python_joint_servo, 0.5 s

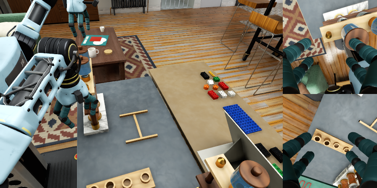R joints 131 63 -98 131 123 -100 39, 313 -199 312, -1 0 -100, 86 50 -1, 58, tips 19 -37 131, 19 37 131, -19 37 131, -19 -37 131. L joints 141 50 -96 106 -48 112 -42, 345 194 431, 0 0 -100, -26 -97 0, 59, tips 19 38 131, 19 -37 131, -19 -38 131, -19 38 131. Torso joints 583. Base. Camera 405 -601 731, 20 72 -67, 97 -25 2
right.servo_j([2.292, 1.106, -1.709, 2.285, 2.155, -1.742, 0.679])
right.gripper.move(0.058)
right.move_thumb(0.019, -0.037, 0.131)
right.move_index(0.019, 0.037, 0.131)
right.move_middle(-0.019, 0.037, 0.131)
right.move_ring(-0.019, -0.037, 0.131)
left.servo_j([2.461, 0.877, -1.677, 1.850, -0.835, 1.946, -0.741])
left.gripper.move(0.059)
left.move_thumb(0.019, 0.038, 0.131)
left.move_index(0.019, -0.037, 0.131)
left.move_middle(-0.019, -0.038, 0.131)
left.move_ring(-0.019, 0.038, 0.131)
torso.move(0.583)
base.move(0.000, 0.000, 0.000)

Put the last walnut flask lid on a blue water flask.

right.servo_j([2.292, 1.105, -1.709, 2.284, 2.155, -1.742, 0.680])
right.move_thumb(0.019, -0.038, 0.131)
right.move_middle(-0.019, 0.038, 0.131)
left.servo_j([2.661, 1.103, -2.010, 1.756, -1.005, 2.028, -1.153])
left.gripper.move(0.060)
left.move_thumb(0.019, 0.038, 0.130)
left.move_index(0.019, -0.038, 0.131)
